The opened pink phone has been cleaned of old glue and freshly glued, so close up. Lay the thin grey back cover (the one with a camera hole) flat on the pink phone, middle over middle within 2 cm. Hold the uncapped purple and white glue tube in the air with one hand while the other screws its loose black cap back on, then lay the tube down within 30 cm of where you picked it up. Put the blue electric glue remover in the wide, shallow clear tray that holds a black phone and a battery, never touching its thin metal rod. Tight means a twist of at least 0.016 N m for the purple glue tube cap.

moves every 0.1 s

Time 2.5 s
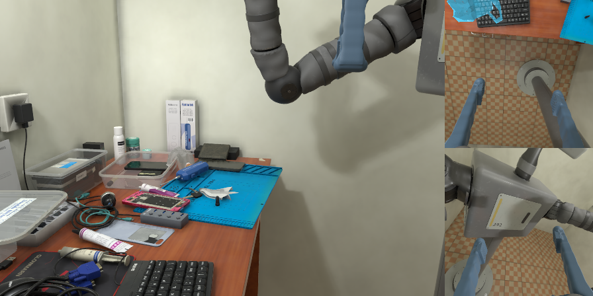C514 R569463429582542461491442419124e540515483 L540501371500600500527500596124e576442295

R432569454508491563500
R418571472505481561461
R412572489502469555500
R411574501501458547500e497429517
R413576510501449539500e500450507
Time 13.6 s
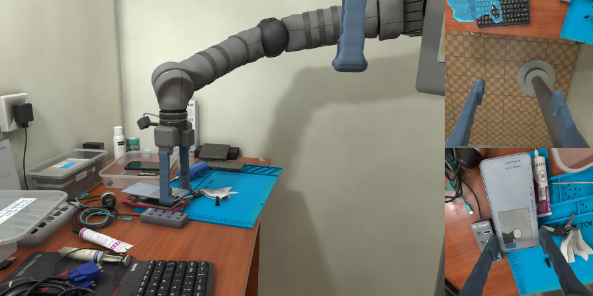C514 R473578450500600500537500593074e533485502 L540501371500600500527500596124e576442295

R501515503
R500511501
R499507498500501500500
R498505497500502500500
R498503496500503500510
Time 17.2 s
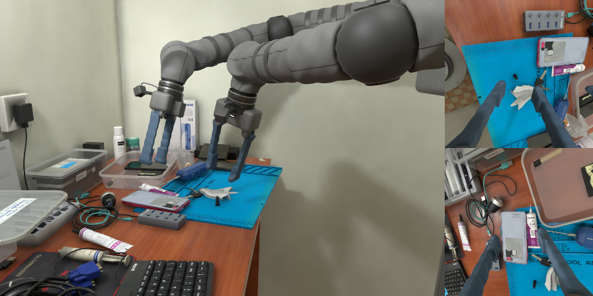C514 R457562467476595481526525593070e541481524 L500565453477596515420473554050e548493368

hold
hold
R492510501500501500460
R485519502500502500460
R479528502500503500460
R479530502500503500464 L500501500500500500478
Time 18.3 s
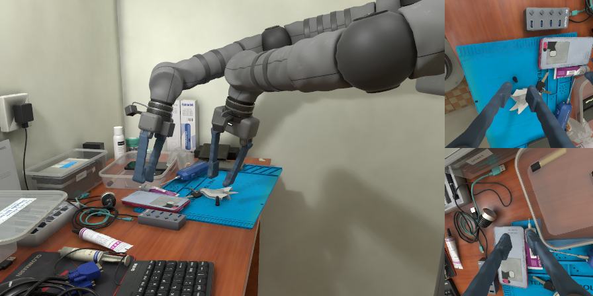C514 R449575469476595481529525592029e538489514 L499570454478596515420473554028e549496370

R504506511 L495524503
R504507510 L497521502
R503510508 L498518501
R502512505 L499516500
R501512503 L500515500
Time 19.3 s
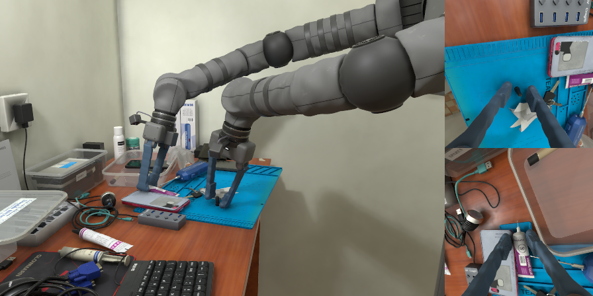C514 R451582473475595482529525592029e539493516 L497583455477596515420473554028e552503374

R500501500500500500488 L500500500501500500480
hold
L500500500
hold
hold
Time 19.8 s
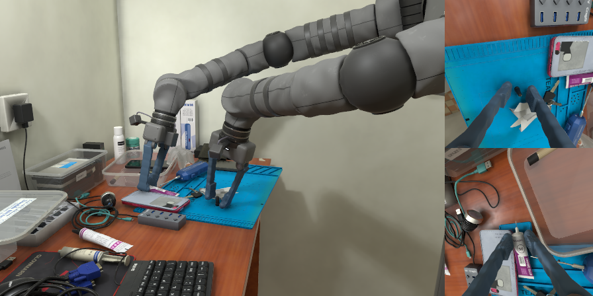C514 R451582473475595482529525592022e539493516 L497583455477596516420472554028e552503373

hold
hold
hold
hold
L500500500500500500497
hold
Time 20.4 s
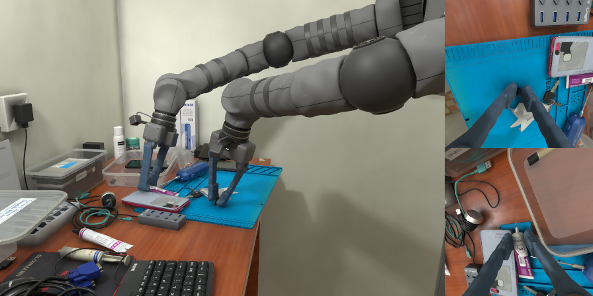C514 R451582473475595482529525592021e539493516 L497583455477596516420472554009e552503373

hold
L500495500
L500487500
L500473500
R500499500 L500461499500497500500e492482492
R500494500 L499454494502489498500
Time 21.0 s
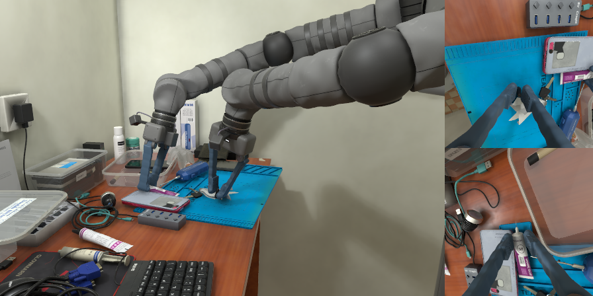C514 R451582473475595482529525592021e539493516 L497577455477596516420472553009e551500372

R500486500 L498452489505478495500
R500472500 L496453481508462491500
R501460498499499501500 L494456474511450488500
R505451490499495505500 L493457469512441485500
R511450479498490509500 L492458466512437484500e497492478
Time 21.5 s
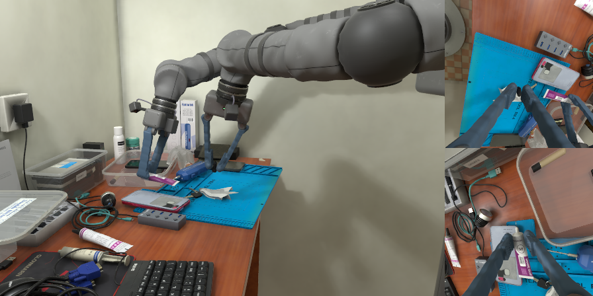C514 R451571472474595481527526593021e540487520 L495558447480597516402479505009e548493364

R518451466497484514500 L492457465511435482500
R524454456496479519500 L492456465509434481500
R528456449495475522500e521496533 L492456464508434480500
R531456445495474524500 L492455464507434479500e496476485
R532457444494473524500 L492456464506435478500
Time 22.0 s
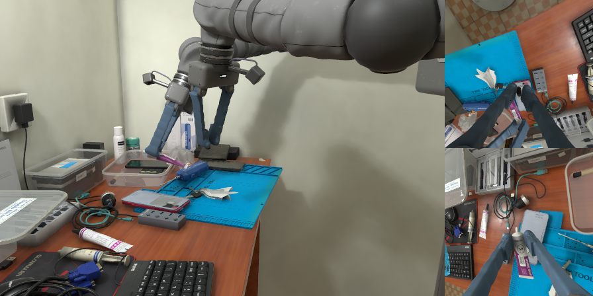C514 R460553455458585468494533594021e547482533 L492541433492598516436507424009e547488356

R532456443494473524500 L492455464505435477500
R532457443494473524500 L492456464503436475500
R532457443495473525500 L492457465502436474500
R532457443495473525500 L493458467501437473500
R532457444495473525500 L494461468500437473500
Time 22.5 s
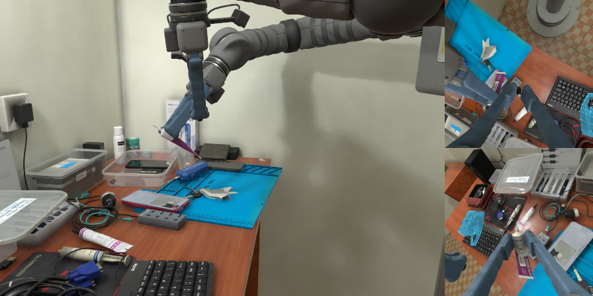C514 R472535433448565445450529581021e551482538 L489523419509597522524519405009e545478352

R532456444494473525500 L494463468499437472500
R533457444494473525500 L495465469497438471500
R532459446495474524500 L496468471496438469500
R530462450495476522500 L496470473495439468500
R524469460496481517500 L497474475494440467500
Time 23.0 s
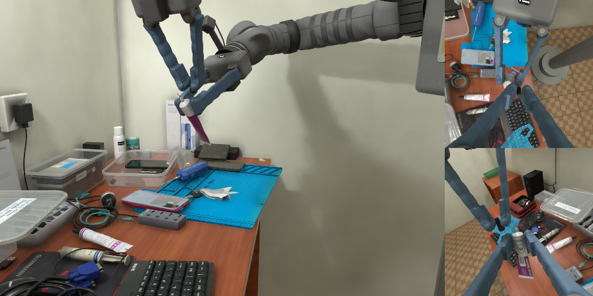C514 R485518411454544423417510556021e550483536 L487509407524591534591491459009e545469351

R518478471497486512500e492489492 L498477477493441467500
R510488484e495490495 L499481479492443467500
L500485482492448469500
R502498498500499501500 L500490486493458474500
L501494491495470481500e501499489
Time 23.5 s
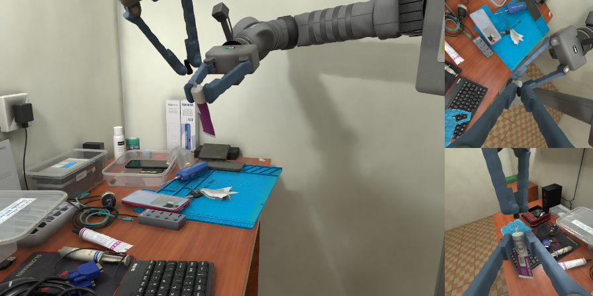C514 R490513403459537417411503545021e548480534 L486501399531582547581451532009e545466350

L501497495497483489500
hold
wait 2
L500500500500500500500
hold
L500501501
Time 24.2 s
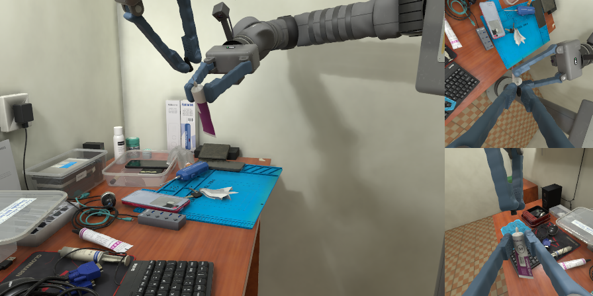C514 R490513403459537417411502545021e548480535 L487501397532580550570444545009e546466347

L501502502
L501504504499500500500
L502505504
L502506504
L502506504
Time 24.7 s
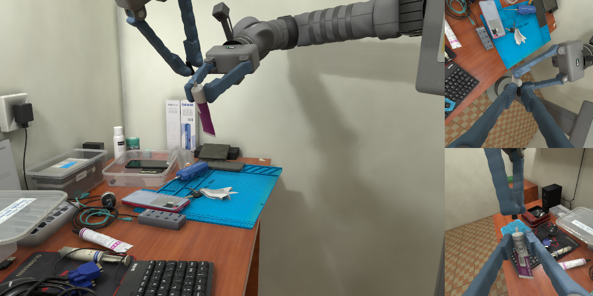C514 R490513403459537417411502545021e548480535 L487502399532581549570445545009e546467347

L502506503
L502506503
L502506503
L502506503
L501506503
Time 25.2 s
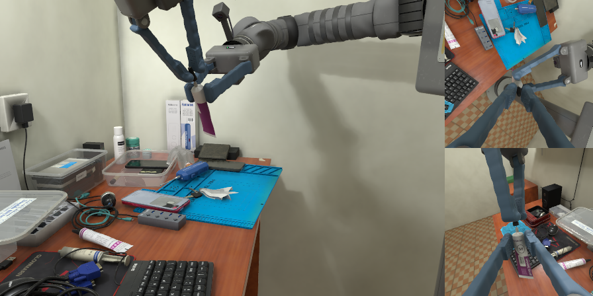C514 R490513403459537417411502545021e548480535 L488505400532581549570445545009e546470346

L501506503
L502506503
L502506503
L502505503
hold
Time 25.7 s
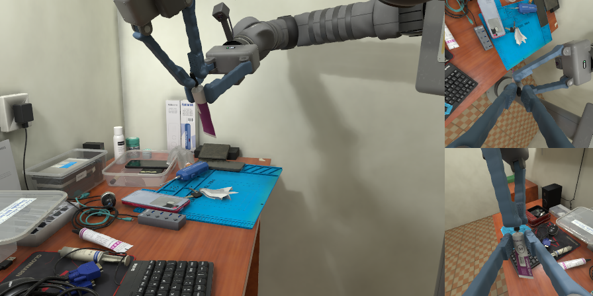C514 R490513403459538417411502545021e548480535 L488507401532581549570445545009e546472345

R500500500 L500500500
hold
hold
hold
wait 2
L500500500506520510500
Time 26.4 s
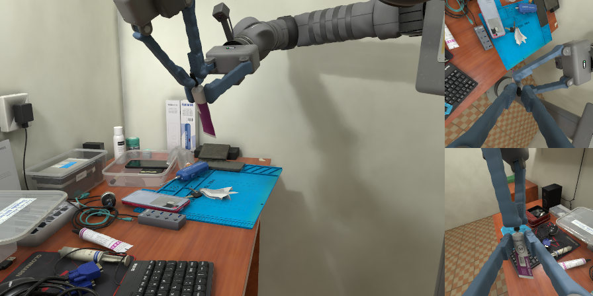C514 R490513403459537417411502545021e548480535 L488507401532581549570445545009e546472345

L500500500512539521500
L500500500517555529500
L500500500519561533500
L500500500520562534500
L500500500520563534500
